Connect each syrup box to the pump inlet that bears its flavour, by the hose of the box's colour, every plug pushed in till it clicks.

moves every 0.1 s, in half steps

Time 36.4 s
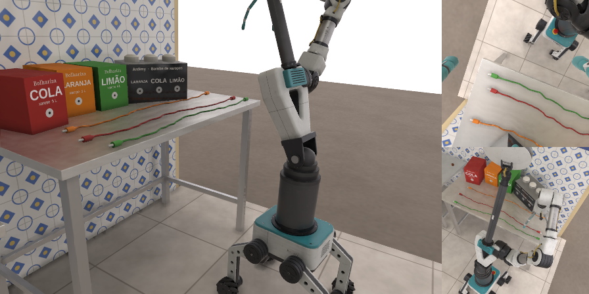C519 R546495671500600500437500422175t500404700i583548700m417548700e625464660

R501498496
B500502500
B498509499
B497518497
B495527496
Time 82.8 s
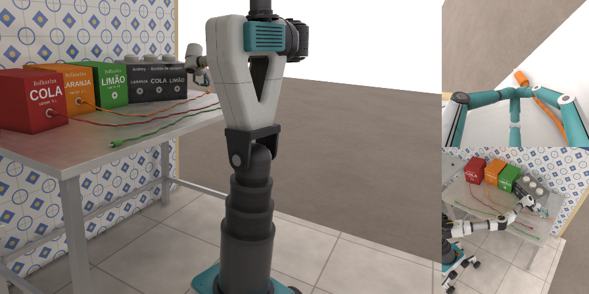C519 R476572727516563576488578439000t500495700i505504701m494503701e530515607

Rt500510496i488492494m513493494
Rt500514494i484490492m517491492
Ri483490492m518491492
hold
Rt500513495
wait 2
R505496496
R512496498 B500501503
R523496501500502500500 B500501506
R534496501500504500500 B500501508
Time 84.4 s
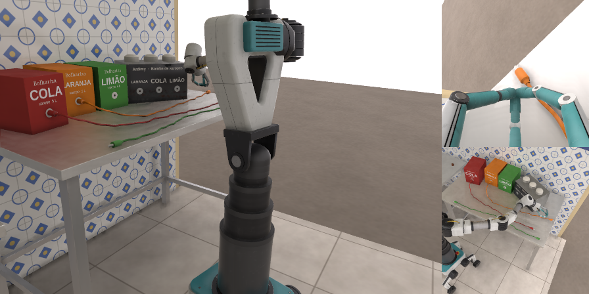C519 R474572727515563576488578438000t500496699i504504700m495503700e530515608

R594496515500510500500 B500503521
R601496517500510500500 B500504522
R605496518500510500500 B500504522
R607494517500512500500e553494506 B500503522
R608496519500512500500 B500503523
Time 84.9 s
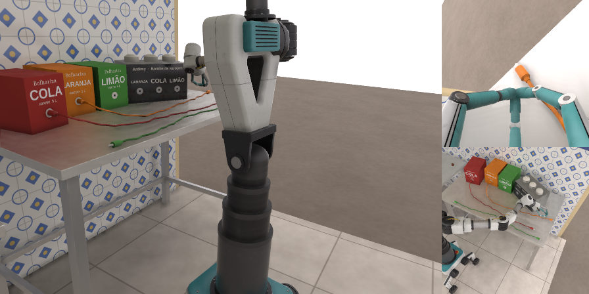C519 R473572726515563576488578438000t500496699i504504700m495503700e531514609

R608496521500512500500 B500504523
R603498518500510500500 B500504522
R600494515500510500500 B500503520
R594496515500510500500 B500503519
R587498515500510500500 B500503518
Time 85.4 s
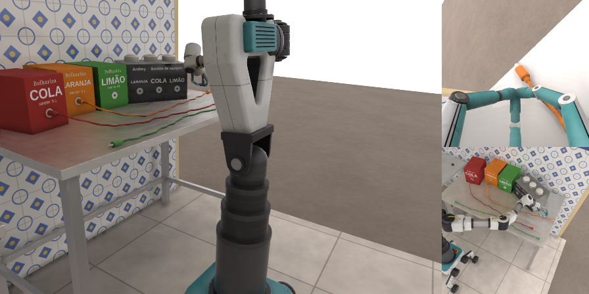C519 R473572726515563576488578438000t500496699i504504700m495503700e531513610

R578498514500508500500 B500502516
R569494511500508500500 B500502514
R560496509500506500500 B500502512
R547496508500506500500 B500502509
R533496504 B500501506
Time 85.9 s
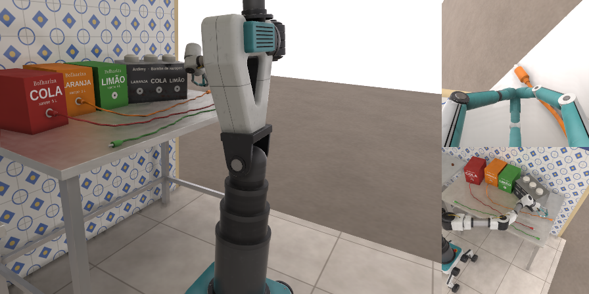C519 R474572726515563576488578438000t500496699i504504700m495503700e531513610

R522496501 B500500503
R512496498
hold
hold
hold
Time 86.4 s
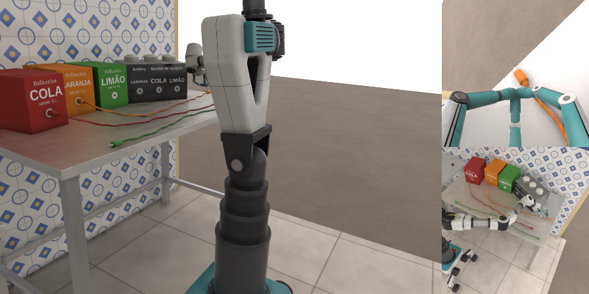C519 R475572727515563576488578438000t500496699i504504700m495503700e532513610

R498496475500502500500t500511496i485490493m516491493
R496496455500506500500t500502498i495496496m507497496
R496496444500508500500t500490500i507503499m494504499
R497496448500508500500t500485500i513506499m488507499
R499498465
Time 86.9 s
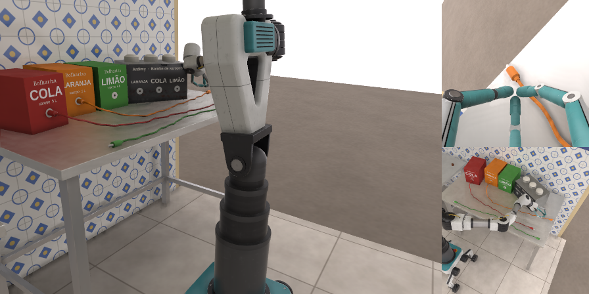C519 R475572719518563576485578439011t500487699i510506699m490506699e535512609

R497498480m493504501
hold
hold
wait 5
R499496498
hold
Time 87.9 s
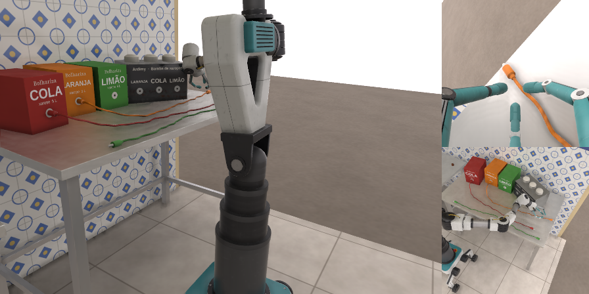C519 R474572717519563575485578439026t500480699i517509699m483510700e535512609

hold
hold
R506512519
R511526540
R518540559
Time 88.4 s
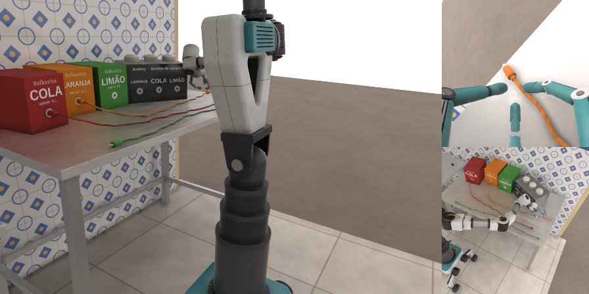C519 R475574720519563575485577439026t500480699i517509699m483510700e533513609

R520542565503500501500
R517540558
R513536546
R511530532
R508522523
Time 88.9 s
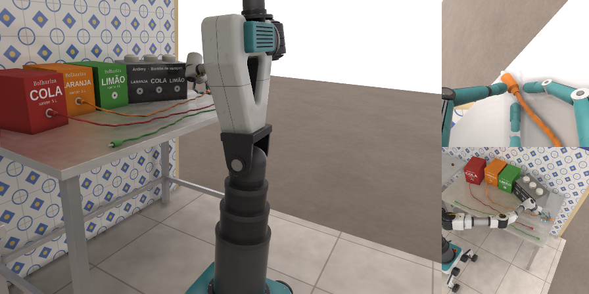C519 R478584733519563575485578439026t500480699i517509699m483509700e523519609

R506512511
Ri501503501m499503500
Rm498505501
Ri502506502m498506501
Rm497507502
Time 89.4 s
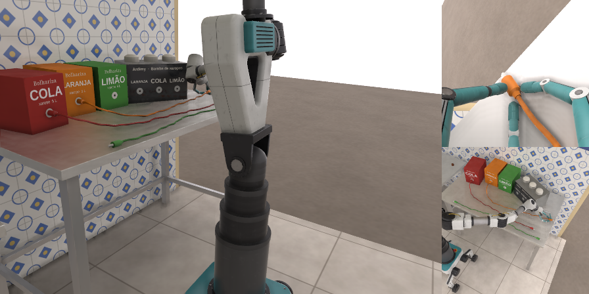C519 R478585735519562576484578440023t500480699i516506698m484506698e521520608

Rt500503500i500504502m501504502
Rt500505500i497502501m503501501
Rt500505500i497501501m504501501
Rt500499500i496501501m505500501
Ri496501501m504500501
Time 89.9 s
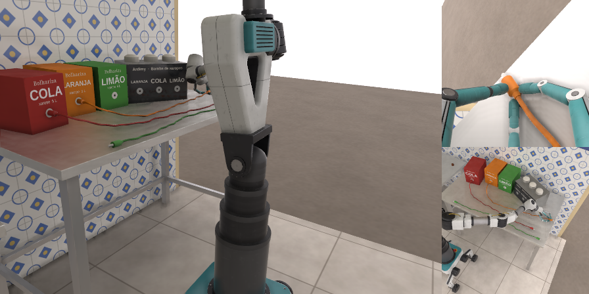C519 R478585735519562576484578440016t500482700i512504699m489504699e521520608

Ri496500500m505500500
R501498497t500501500i500503501m505499500
R501476497t500503499i497501500m503501499
R503448495t500508497i492498497m508498497
R503426495t500510497i487494495m512494495
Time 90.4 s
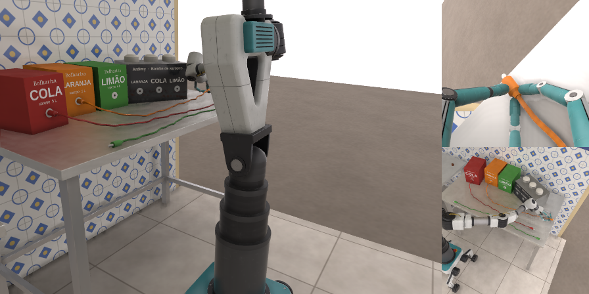C519 R478581735519563576485578439012t500484698i511505699m491504699e522519609

R504420492t500506498i489495496m510495496e506468506
R500442494
R500468494t500505499
Ri489495496m510495496
Rt500506499
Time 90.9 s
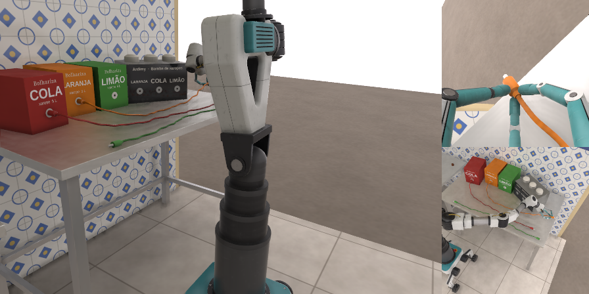C519 R479572735519563576484578439011t500485698i511505699m492504699e525514609

Ri488494496m511495496
Rt500506498
R501496496t500507498m512494496
R499494490498498501500i487493495m512494495
R489488461490492501500
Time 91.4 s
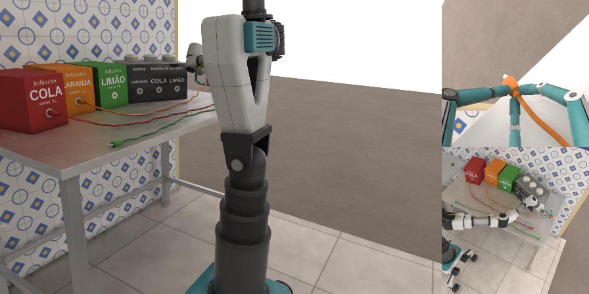C519 R478572735518563576485578439010t500486698i511505700m492504699e525514609

R478478429482484502500t500507498i486493495m513493495
R468470399473478503500t500508498
R463466384468474504500t500508497i485492494m514493494
R459468377468470504500t500509497i484492494
R457470373470468504500
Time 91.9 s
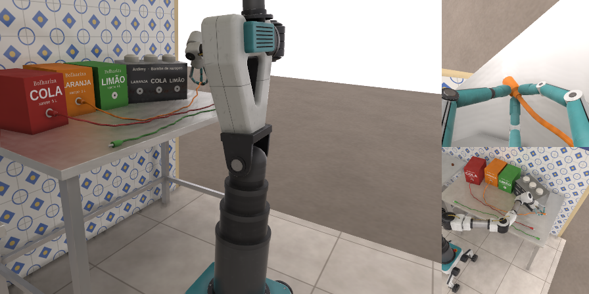C519 R470567712504577564496564423010t500487698i511505700m492504699e539508609

R457474371478466503500
R457478371489464504500
R459484372500460506500
R464490373509460508500
R466494381516460509500
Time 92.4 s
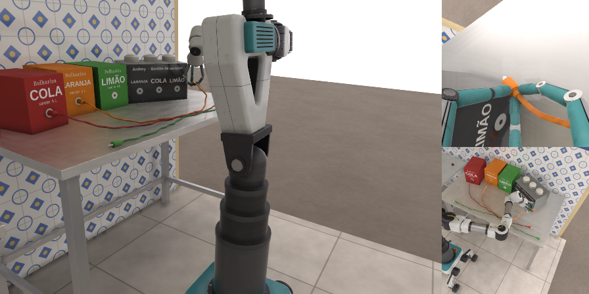C519 R459564685483578560516562423010t500487698i511505700m493504699e555507606

R467498389522462509500
R467502395525462511500
R463504396527464510500
R450506394527464510500
R435508395527466510500
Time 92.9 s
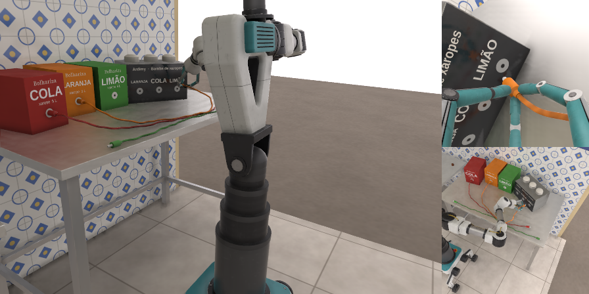C519 R449564663461564567529577443010t500487698i511505700m493504699e567508602

R418510399522472509500
R404512408515478508500e444516521
R391512420510486505500e415518529
R384512429508490504500e398516530
R384514438
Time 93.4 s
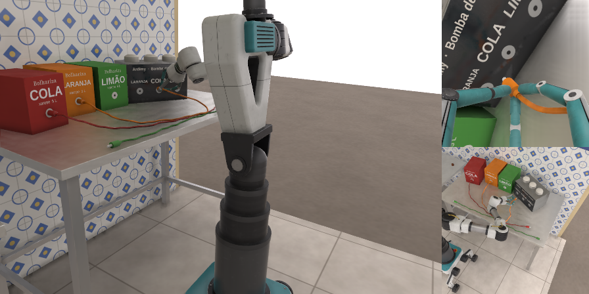C519 R426567645449555567533584456010t500487698i511505700m493504699e554511606

R388514449503496501500
R410516475
R435518503
R467512513
hold
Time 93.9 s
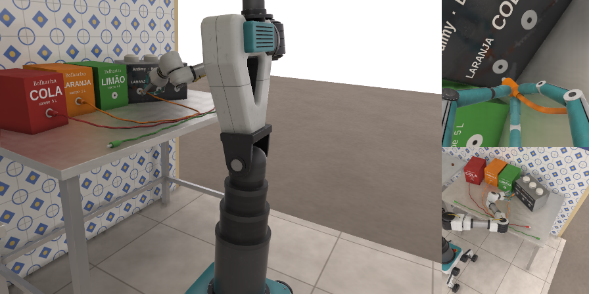C519 R410571642449554566533584457010t500487698i512504700m493504699e536515609

hold
hold
hold
R496496506502508499500
R490494514500516500500
R484492520500524500500
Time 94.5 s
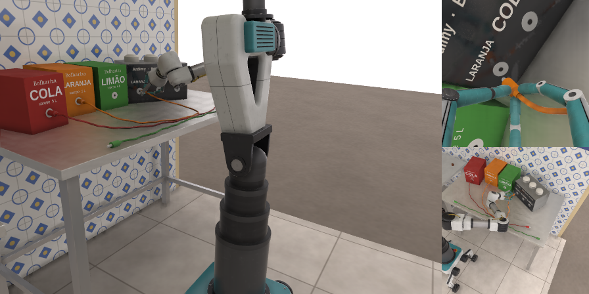C519 R410571643450554568532584456010t500487698i512504700m493504699e533515609

R484492522499526498500
R482496516
R484500514
R485504511500504500500
R485506511
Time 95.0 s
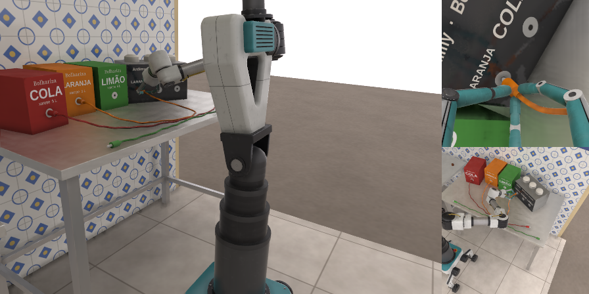C519 R406571648459555573527584452009t500487698i512504700m493504699e524516609

R489502510
R492496509
R496492506
hold
hold
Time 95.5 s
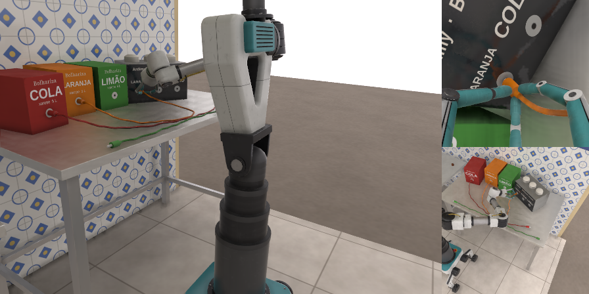C519 R405571650460555573526583452009t500488698i512505700m493504699e523517609

hold
hold
R496496506
R492496509
R490494514
R491492516
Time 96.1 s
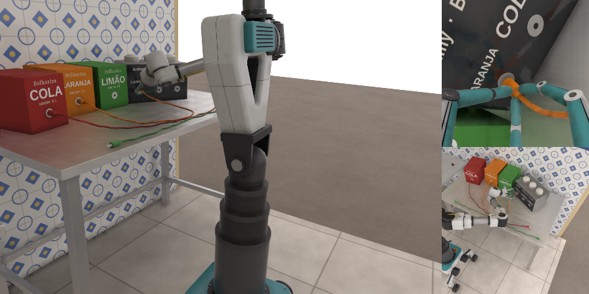C519 R404572651460555573527583452009t500489697i512506700m493505699e522517609

R489490518
R489490518
R491492516
hold
R497494505
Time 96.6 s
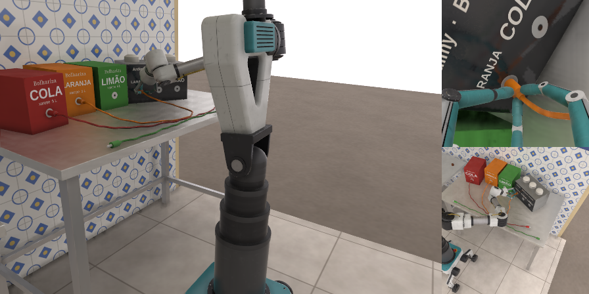C519 R403571653460556573527583451009t500491697i512508700m493508699e521516609

R500496500
R504498494e504496501
R506500492m514489494
R506500492i483491493m514491494
Ri483491493m514491494
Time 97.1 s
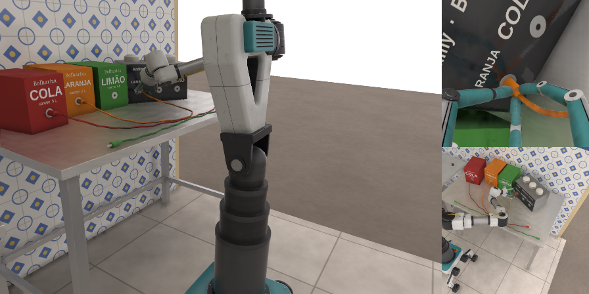C519 R403571652460555573526583452009t500489697i512505700m493505699e522516609

hold
R503496495
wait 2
Rt500505498i485494494m512494495
Rt500501500i493499497m503499498
R502496493t500494501i502504499m494505500
Rt500493502i505505500m490507501
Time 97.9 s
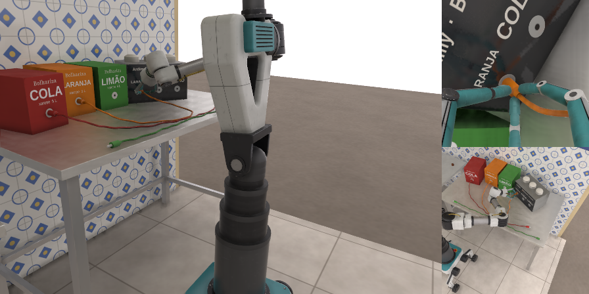C519 R404571652460555573526584452012t500486698i512505699m491504698e522516609

Rt500493502i506506500m490507501
Rt500497501i504503500m495503501
hold
hold
R510482486500502500500i499499500
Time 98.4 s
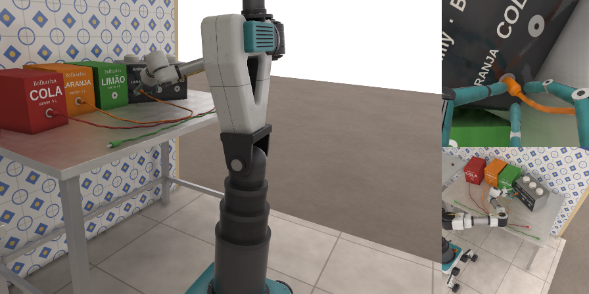C519 R404571651460555573526584452028t500480700i518510699m482510700e522516609

R527458466497508499500
R551440451493516498500
R576434451489526497500
R599444467484534497500
R614460487482540496500
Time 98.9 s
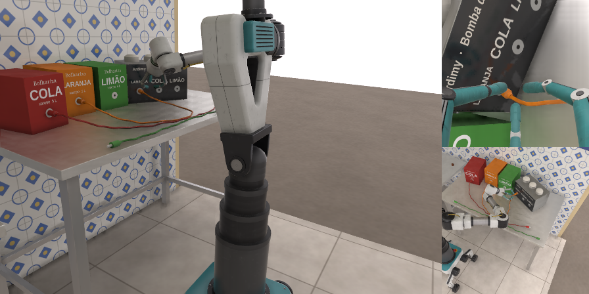C519 R419561644472561574519579442027t500480700i517510699m482510700e527512610

R621474504482542496500
R626482511482544496500e552480499
R629488514485542494500e563482498
R629492514488540496500
R631500513492536496500
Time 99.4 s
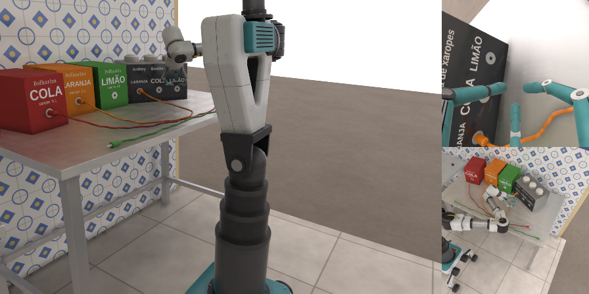C519 R448559646496570572501572430027t500480700i517510699m483510700e539508609

R631506513499532496500
R631512513503528497500
R630518511507526496500
R630524511509524497500
R628530512511522496500
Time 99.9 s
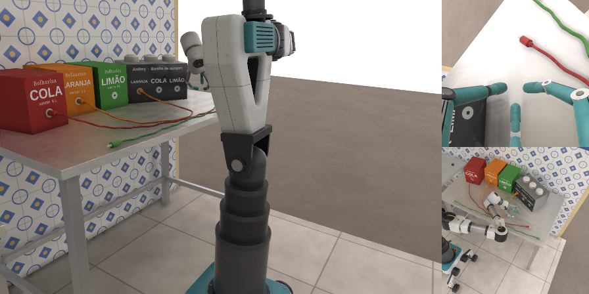C519 R475562649511568573490574433027t500480700i517510699m483510700e558509606

R611540516511518496500
R579554516509516497500
R545552514508512497500
R520534508
hold
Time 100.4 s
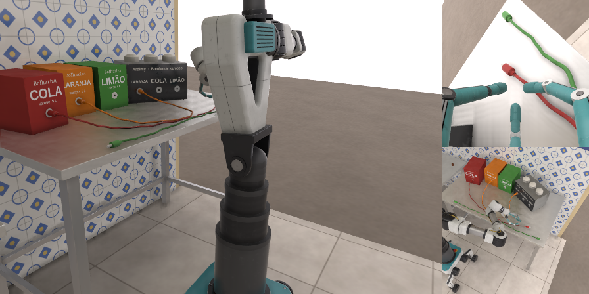C519 R492572653520562575484578440027t500480700i517510699m483510700e566509602

hold
hold
hold
R509510520500496500500
R517524543500494500500
R525538563498492501500
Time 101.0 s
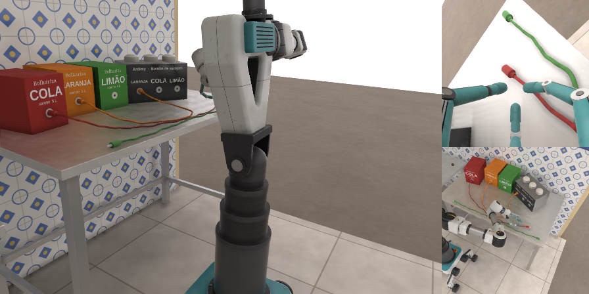C519 R493574657519562576485578439027t500480700i517510699m483510700e568509602

R527542569498492501500
R525540563500492500500
R520536552501494502500
R515532537
R509524527
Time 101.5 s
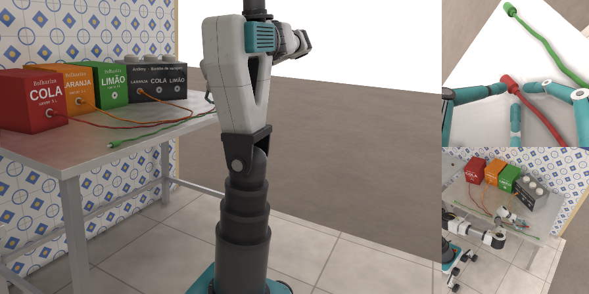C519 R497584670516563576487578438027t500480700i517510699m483510700e571509600

hold
R504510505i501503501
Rm498505501
Rt500503499i499503501m502503501
R502506499t500506500i497502501m504502501
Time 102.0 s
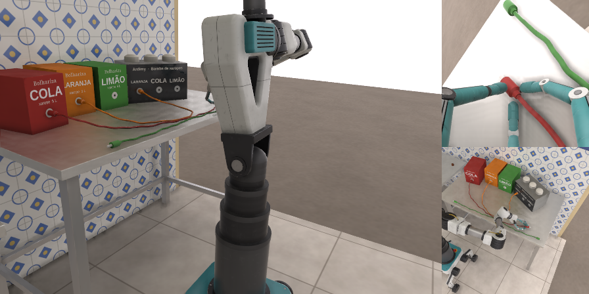C519 R497585672515563576487578439022t500480700i515505698m484505698e571509600

Rt500505500i497502501
Rt500499500i497502501m504501501
Ri496501501m504500501
Ri496501501m504500501
R501500497i500503501m505500501
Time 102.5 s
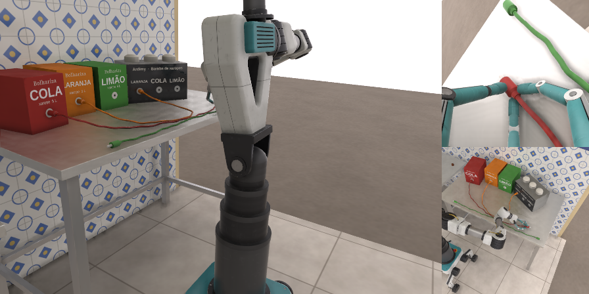C519 R497585672515563576487578439015t500479700i511503699m490503699e571509600

R501476497t500504499i497502499m503501499
R501450497t500508497i492499497m508498496
R501426497t500511497i486494495m513494494
R501422496t500509497i486492494m514493494
R499442496t500507498
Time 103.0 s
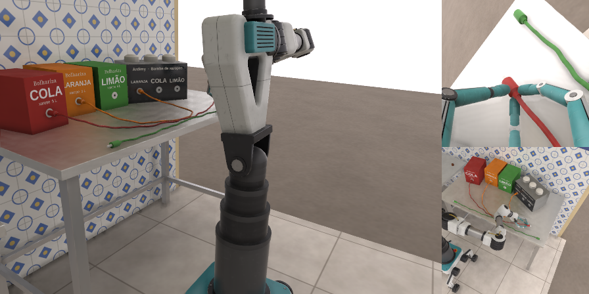C519 R498576672515563576487577438011t500485698i510505699m492503699e574507599

Ri486493494m514494494
hold
Rt500507498i486493495
hold
hold
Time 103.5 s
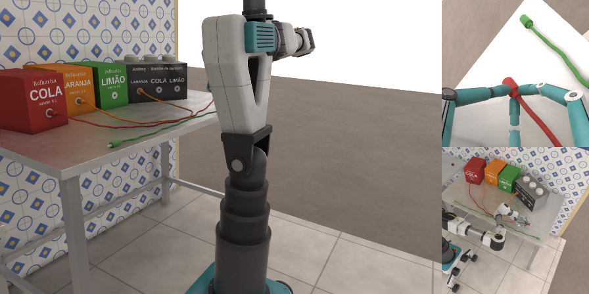C519 R497572672515563576487578438010t500485698i510505699m492503699e574507599

R475488489502486499500
R447478482506472500500
R427472476507460502500
R417470473509456501500
R415472474509454501500
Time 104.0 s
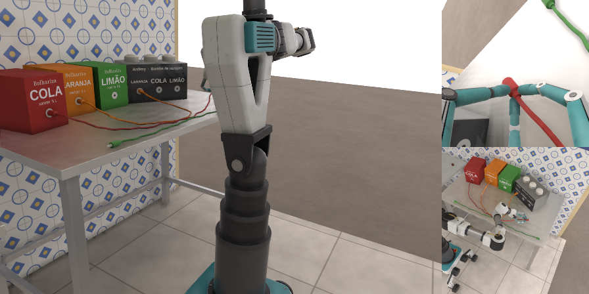C519 R486568669499560580499580440010t500485698i510505699m492503699e575506599

R413476474509452501500
R414480476507452502500
R413484474507452502500
R408492472507454502500
R403498469508454504500
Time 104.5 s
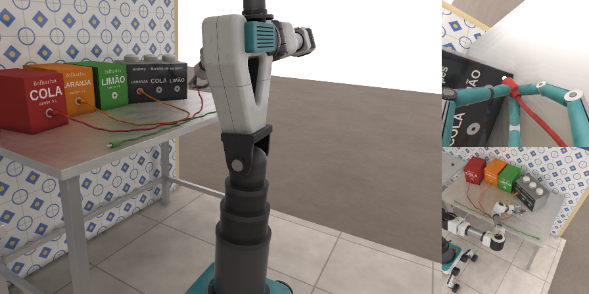C519 R464565664471556578519583447010t500485698i510505699m492503699e574507599

R395504463508458504500
R389510457507466502500
R387518451504476501500e429520532
R391526452503486501500
R413522479503492501500
